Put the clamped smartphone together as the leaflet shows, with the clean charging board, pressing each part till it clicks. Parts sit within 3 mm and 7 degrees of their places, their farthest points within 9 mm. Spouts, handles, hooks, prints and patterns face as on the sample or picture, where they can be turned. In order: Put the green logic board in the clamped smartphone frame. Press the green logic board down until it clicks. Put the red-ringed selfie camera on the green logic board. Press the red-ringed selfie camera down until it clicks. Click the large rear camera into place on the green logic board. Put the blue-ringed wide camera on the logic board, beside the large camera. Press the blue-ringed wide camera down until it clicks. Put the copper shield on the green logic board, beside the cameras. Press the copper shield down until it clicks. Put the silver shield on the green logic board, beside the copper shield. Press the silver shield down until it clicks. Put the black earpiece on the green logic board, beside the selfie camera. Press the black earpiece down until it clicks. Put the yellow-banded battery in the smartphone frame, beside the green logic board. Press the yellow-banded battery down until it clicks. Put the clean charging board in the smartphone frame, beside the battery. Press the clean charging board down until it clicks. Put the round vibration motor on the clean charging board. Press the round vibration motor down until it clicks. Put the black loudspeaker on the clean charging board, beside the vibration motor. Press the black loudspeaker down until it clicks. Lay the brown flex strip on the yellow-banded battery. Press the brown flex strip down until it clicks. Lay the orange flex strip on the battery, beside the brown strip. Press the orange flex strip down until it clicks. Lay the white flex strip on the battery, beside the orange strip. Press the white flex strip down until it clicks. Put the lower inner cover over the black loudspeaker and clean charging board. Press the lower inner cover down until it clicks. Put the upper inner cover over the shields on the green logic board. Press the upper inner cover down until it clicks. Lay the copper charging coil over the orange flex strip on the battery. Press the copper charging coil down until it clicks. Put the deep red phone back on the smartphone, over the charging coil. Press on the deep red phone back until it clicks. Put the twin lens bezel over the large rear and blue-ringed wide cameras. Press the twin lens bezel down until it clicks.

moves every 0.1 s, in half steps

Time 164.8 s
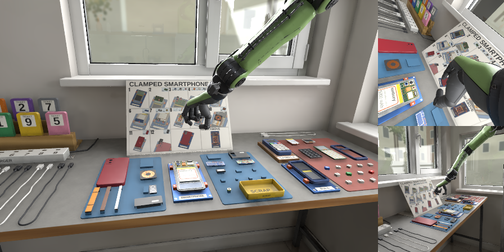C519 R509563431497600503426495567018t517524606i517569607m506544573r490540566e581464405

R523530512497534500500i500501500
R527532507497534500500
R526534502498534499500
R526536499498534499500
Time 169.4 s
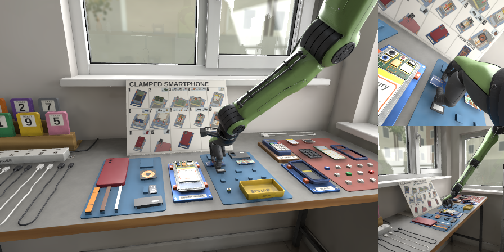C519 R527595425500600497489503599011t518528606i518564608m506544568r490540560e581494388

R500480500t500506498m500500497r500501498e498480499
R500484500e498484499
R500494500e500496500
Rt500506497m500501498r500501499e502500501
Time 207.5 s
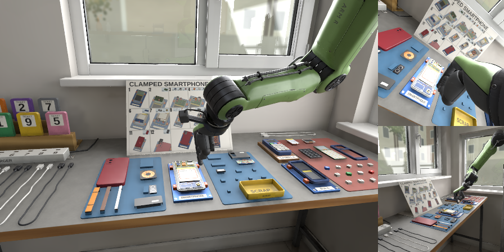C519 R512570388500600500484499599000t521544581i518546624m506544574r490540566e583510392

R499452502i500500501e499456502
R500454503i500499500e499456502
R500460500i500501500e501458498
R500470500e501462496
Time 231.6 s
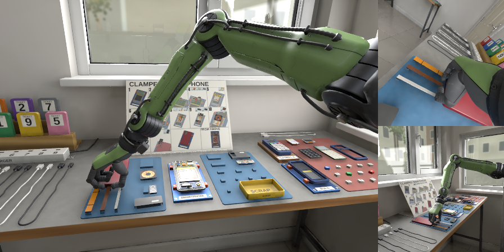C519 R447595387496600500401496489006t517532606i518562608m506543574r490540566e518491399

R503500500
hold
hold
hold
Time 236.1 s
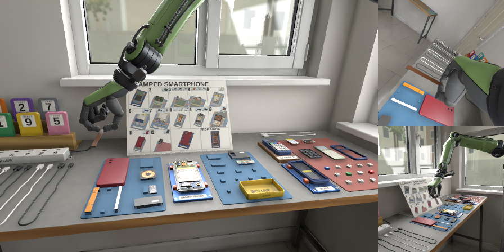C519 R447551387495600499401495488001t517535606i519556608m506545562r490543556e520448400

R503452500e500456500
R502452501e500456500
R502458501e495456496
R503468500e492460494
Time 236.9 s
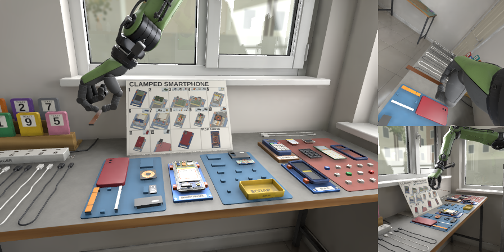C519 R447539387496600500401496489001t517535606i519556608m506545562r490543556e519436400

hold
R500498500
R502500501
R517512507
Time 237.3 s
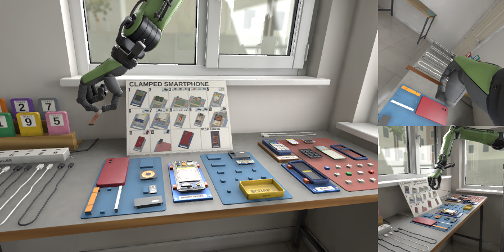C519 R447539387496600500401496489001t517535606i519556608m506545562r490543556e519436400

R534526515
R552540524
R565550530
R571556532
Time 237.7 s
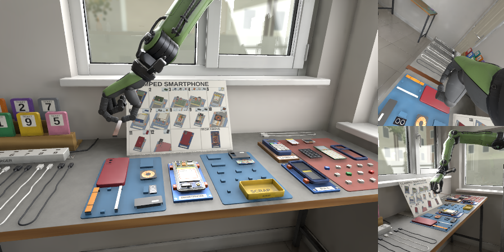C519 R457547392496600500401496489001t517535606i519556608m506545562r490543556e528443407

R569556531
R569556531
R569558531
R569558531
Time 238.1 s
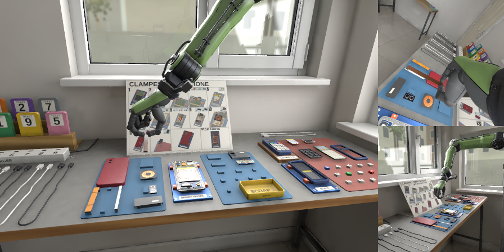C519 R474561400496600500401496489001t517535606i519556608m506545562r490543556e544457415

R567558530
R567558530
R567558530
R568558533
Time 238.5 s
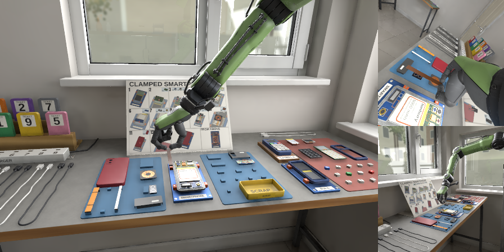C519 R489574407496600500401496489001t517535606i519556608m506545562r490543556e559470417

R569556531
R566550529
R558542526
R545532521t501505498
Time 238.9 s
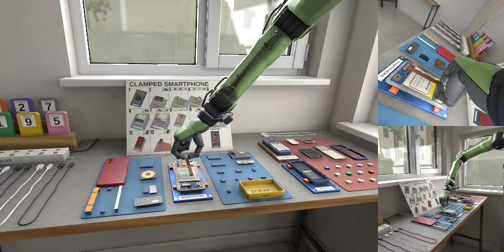C519 R502584413496600500401496489001t517535606i519556608m506545562r490543556e572479415

R532522514
R517510507
hold
hold
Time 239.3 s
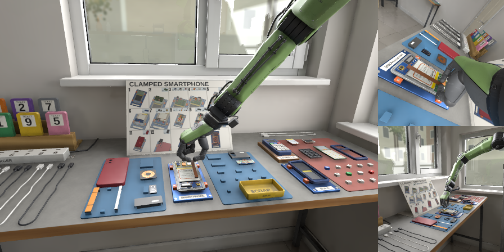C519 R505587415496600500401496489000t518535606i519556608m506545562r490543556e575482414

hold
hold
hold
R500498500498500499500
hold
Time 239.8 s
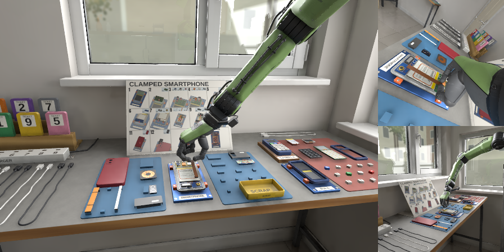C519 R505586415497600499401497489000t518535606i519556608m506545562r490543556e574481414

R500500500
hold
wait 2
R498510499e500510500
R498522499e500522500
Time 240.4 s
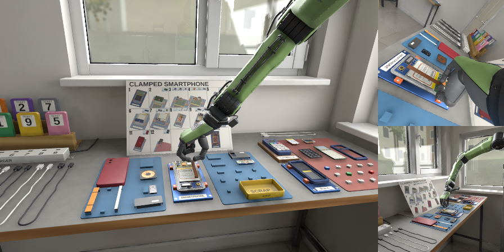C519 R505587415497600499401497489000t518535606i519556608m506545562r490543556e574482414

R500528500e500526500
R500520500e500520500
hold
hold
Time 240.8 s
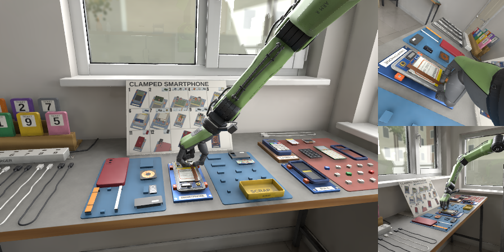C519 R505591415497600499401497489000t518535606i519556608m506545562r490543556e574486414

hold
hold
Rt501504498i500497498
Rt500501499i500499499
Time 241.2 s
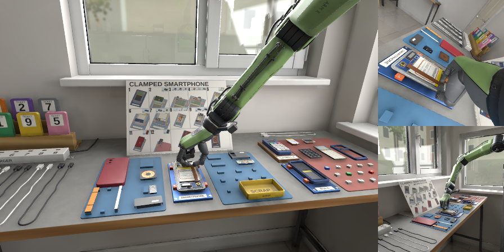C519 R505591415497600499401497489001t518535606i519556608m506545562r490543556e574486414

Rt500499500i500501500
Rt500498500i500502500
Rt500496500i500504500
Rt500498500i500505500m500499505r500499504
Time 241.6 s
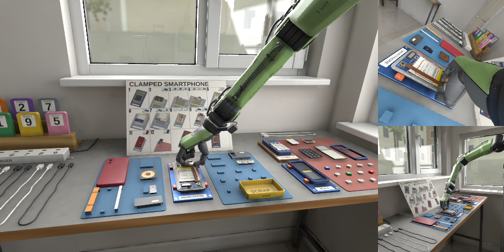C519 R505591415497600499401497489005t518532606i519559607m506545563r490543556e574486414

Rm500499506r500499505
Ri499502500m500500506r500499505
Rm500500506r500499505
Rm500499505r500499505
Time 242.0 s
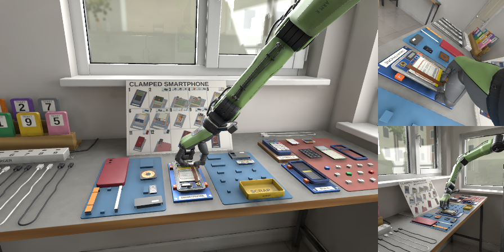C519 R505591414497600499401497489006t518532606i518562607m506544571r490541563e574486414

Rm500499504r500499504
hold
hold
R500494500
R500482500e500484500
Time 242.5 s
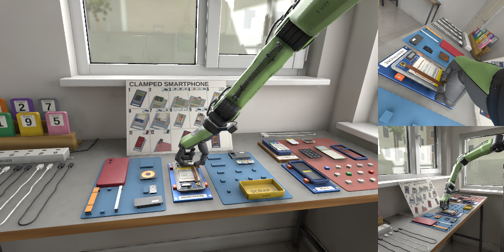C519 R505591414497600499401497489005t518532606i518562607m506543574r490540566e574486414

R500466500e500468500
R501456498e499456502
R501454498e500456500
R501464498e503466500
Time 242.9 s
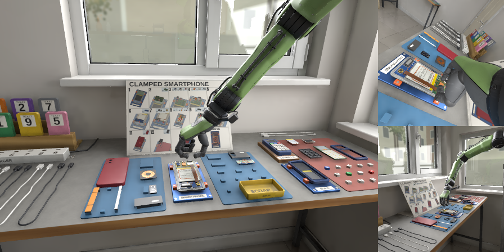C519 R505582414497600499401497489005t518532606i518562607m506543574r490540566e574477414

R500482500e503482500
hold
hold
hold
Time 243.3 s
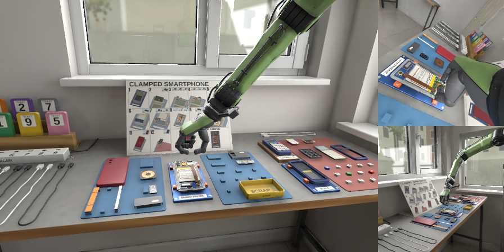C519 R505580415497600499401497489005t518532606i518562607m506543574r490540566e574475414

hold
hold
Rt507504502i499506505m500500504r500500501
Rt530518501i498529511m499505524r500499513
Rt543535492i499558504m496543550r498517542
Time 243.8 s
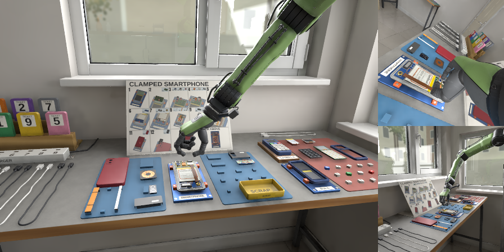C519 R505580415497600499401497489005t529537609i516572615m507543582r490539570e574475414

Rt538548478i505564490m495596532r494565550
Rt513552468i509544483m495599501r493596521
Rt494539473i508518488m503563477r495585486
Rt490520486i506508492m504512492r499535485
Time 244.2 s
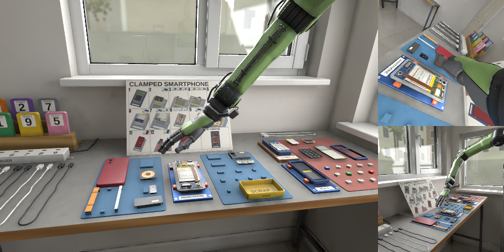C519 R505580415497600499401497489028t562600576i524637603m502649607r483638605e574475414

Rt492506497i500498502r500509492
Rt496490508i493469521m500466518r501484511
Rt491475513i491435527m500420505r503439515
Rt481461510i494422516m502409471r506408485
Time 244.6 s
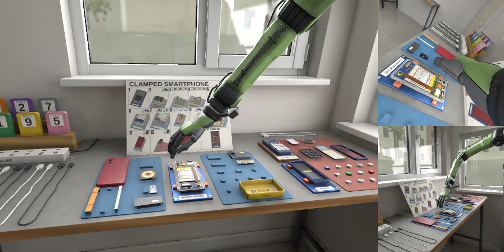C519 R505580415497600499401497489000t551586586i517592627m503583623r485595620e574475414

Rt470455498i500440501m503438452r506425452
Rt475466494i502469496r504467451
Rt484480494i500494499
Rt493495497i500498500m500499494r500500493
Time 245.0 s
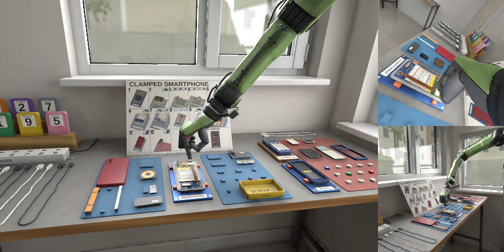C519 R505580415497600499401497489000t523546581i517551625m506543578r490540568e574475414

R501500498t498498499m500500496
R505502484501500498500t499499499i500497499
R510506463502500497500r500500499
R513506452501500496500t499499500
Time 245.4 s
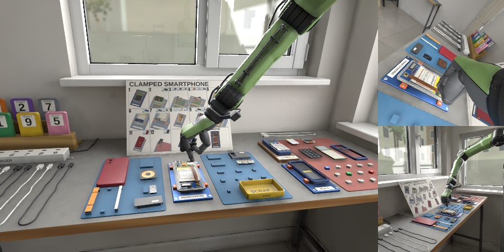C519 R507581409499600500401499489000t521545580i517548625m506543574r490540566e575475414

R513502452501500496500
R509500467
hold
hold
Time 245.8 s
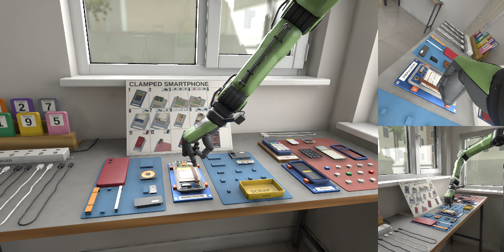C519 R508581404500600500401500489000t521544580i517548624m506543574r490540566e576475414

hold
hold
hold
R500506500e501508498
R500520500e501520498
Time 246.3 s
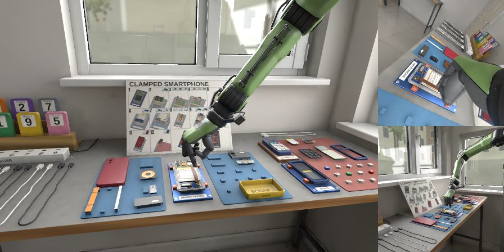C519 R509582404500600500401500489000t521544580i517548624m506543574r490540566e576476414

R498530499e500530500
R498526499e500526500
R498512499e500512500
hold
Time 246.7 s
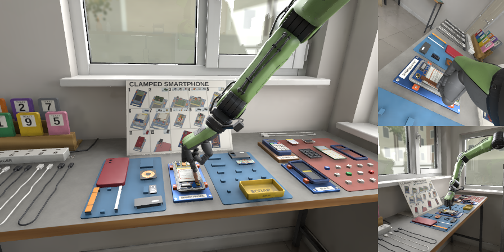C519 R508586404500600500401500489000t521544580i518546624m506543574r490540566e576481414

hold
hold
R503494500e503492500
R503480500i500502501e503480500
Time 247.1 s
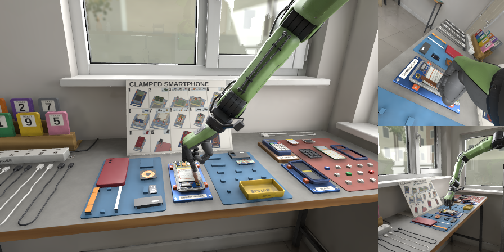C519 R508586404500600500401500489000t521544580i517547624m506543574r490540566e576480414

R503470500i500502501e503470500
R503474500i500501500e501476498
hold
hold
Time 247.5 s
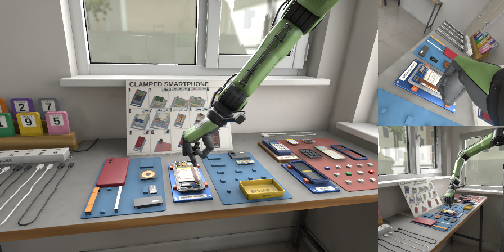C519 R509581404500600500401500489000t521544580i517548624m506543574r490540566e576475414

hold
hold
Ri500499500
Ri500498500
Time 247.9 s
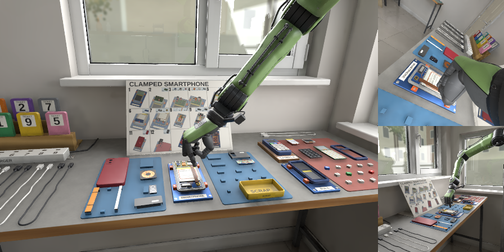C519 R509581404500600500401500489000t521544580i517549625m506543574r490540566e576476414

Rt500500511i499509502
Rt497488533i497530504
Rt495462542i497549501
Rt495449530i499548497
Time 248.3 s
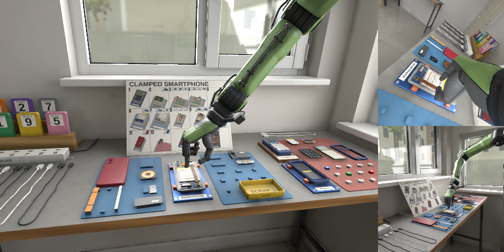C519 R509581404500600500401500489012t518532614i515574629m506543574r490540566e576476414

Rt497457510i501532495
Rt499477498i501515496
hold
hold
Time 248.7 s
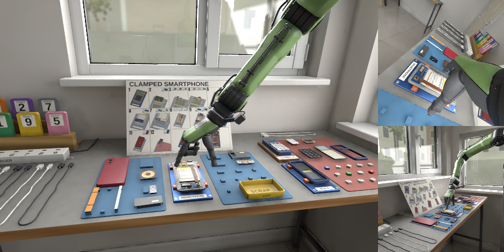C519 R509581404500600500401500489071t515488623i515605624m506543574r490540566e576476414

hold
R482486494t500509502i500491502
R463472490t500515501i500483499
R444458486t500515498i500484496
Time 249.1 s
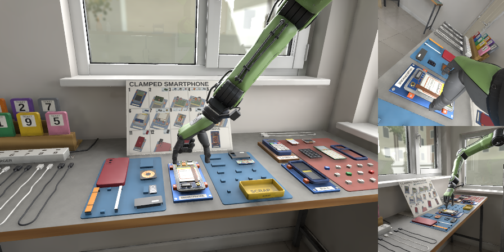C519 R505579403500600500401500489058t515496625i515595625m506543574r490540566e573473415

R431448482499498502500t500511494i500487489
R427442478t500510488i501488485
R427440481t501510485i501490488
R428440479t501512488i501491494
